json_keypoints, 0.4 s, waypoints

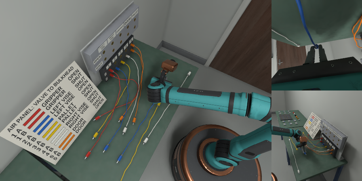R 628 -28 68, 21 -80 -57, 97 26 -1, 14. Camera 429 518 897, 29 -39 -87, -78 -62 2
{"arm": {"points": [602.6, 67.5, 136.2, 611.2, -32.5, 68.2, 644.4, -23.6, 67.9]}}

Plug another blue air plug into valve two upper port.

{"arm": {"points": [622.9, 74.1, 167.3, 682.3, -2.7, 96.0, 697.0, 11.4, 96.0]}}
